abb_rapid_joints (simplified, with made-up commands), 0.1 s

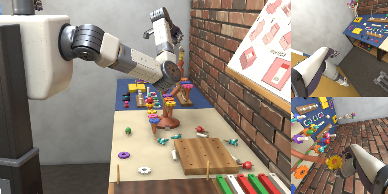R joints 52 40 -15 97 22 -91 -23, 650 -438 392, 21 -60 -77, 95 30 3, 31, tips 15 14 124, 15 77 125, 7 45 62, -10 43 56, -22 41 51. L joints 120 54 -78 92 86 -97 37, 549 299 588, 0 0 -100, -100 0 0, 96, tips 15 12 123, 21 -106 124, 4 -106 125, -13 -107 122, -28 -104 102. Torso joints 759. Base. Camera -920 -696 601, 93 26 -28, 27 -96 -1
T_ROB_R: MoveAbsJ [51.6,40.0,-15.2,96.8,21.8,-90.8,-23.0], v10, fine, tool0;
T_ROB_R: g_MoveTo 31.3;
T_ROB_R: Set_thumb [14.6,14.4,124.3];
T_ROB_R: Set_index [15.5,76.8,125.4];
T_ROB_R: Set_middle [6.5,44.7,62.5];
T_ROB_R: Set_ring [-9.9,42.8,55.8];
T_ROB_R: Set_little [-21.8,41.4,51.1];
T_ROB_L: MoveAbsJ [120.2,54.0,-77.6,91.6,86.1,-96.9,37.0], v10, fine, tool0;
T_ROB_L: g_MoveTo 96.0;
T_ROB_L: Set_thumb [15.1,12.0,123.1];
T_ROB_L: Set_index [21.1,-105.7,124.2];
T_ROB_L: Set_middle [4.0,-106.2,125.3];
T_ROB_L: Set_ring [-12.5,-106.9,121.5];
T_ROB_L: Set_little [-28.1,-104.4,102.2];
Set_torso [759.5];
Set_base [0.0,0.0,0.0];

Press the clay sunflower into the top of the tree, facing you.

T_ROB_R: MoveAbsJ [53.1,39.9,-15.5,97.6,22.0,-92.8,-23.1], v60, fine, tool0;
T_ROB_R: g_MoveTo 46.3;
T_ROB_R: Set_thumb [14.6,3.4,124.3];
T_ROB_R: Set_index [15.5,88.8,125.4];
T_ROB_R: Set_middle [6.5,43.7,69.5];
T_ROB_R: Set_ring [-9.9,39.7,58.8];
T_ROB_R: Set_little [-20.8,38.4,54.1];
T_ROB_L: MoveAbsJ [120.2,54.1,-77.5,91.6,86.1,-96.9,37.0], v10, fine, tool0;
Set_base [0.0,-0.1,0.0];
